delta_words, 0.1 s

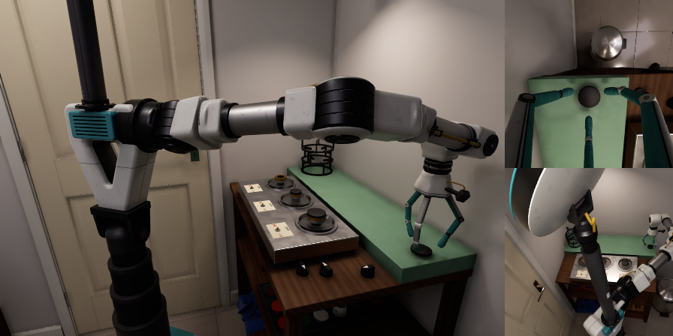R 451 448 663, 0 100 0, -95 0 31, 70, tips 0 -41 200, 36 21 200, -36 20 200. Base. Camera 1335, -1 32 95, 100 3 0

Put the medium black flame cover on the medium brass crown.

R left 1 down 20 near 1 tipaway 0 close 4t500503499i497498499m504499499 B500500500
